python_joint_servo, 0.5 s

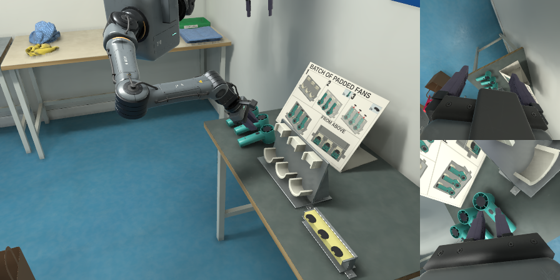R joints 56 53 -72 114 -44 -26 -50, 519 -128 111, 48 44 -76, 9 -89 -46, 25. L joints 4 126 13 118 -73 41 -137, 381 398 407, 13 -13 -98, 99 2 13, 94. Torso joints 415. Base. Camera 783 -1246 788, -31 77 -55, 93 37 0
right.servo_j([0.980, 0.932, -1.262, 1.991, -0.775, -0.450, -0.866])
right.gripper.move(0.025)
left.servo_j([0.071, 2.203, 0.235, 2.064, -1.266, 0.718, -2.399])
left.gripper.move(0.094)
torso.move(0.415)
base.move(0.000, 0.000, 0.000)

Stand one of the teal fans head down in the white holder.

right.servo_j([1.059, 0.887, -1.354, 2.002, -0.849, -0.504, -1.331])
right.gripper.move(0.065)
